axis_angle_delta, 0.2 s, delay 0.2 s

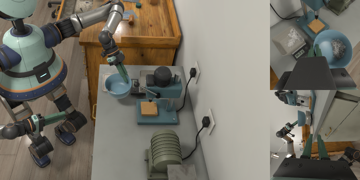R 392 -74 56, 21 95 -22, -3 -21 -98, 16. L 480 263 130, 64 2 -77, 11 -99 6, 5. Camera 1090 -424 1075, -42 52 -74, 73 68 7

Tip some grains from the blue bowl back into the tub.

right position: 0.0 0.0 0.0
left position: 5.0 -9.1 -2.2; rotation: -0.55 -0.13 0.82 6.4; gripper: 0.0
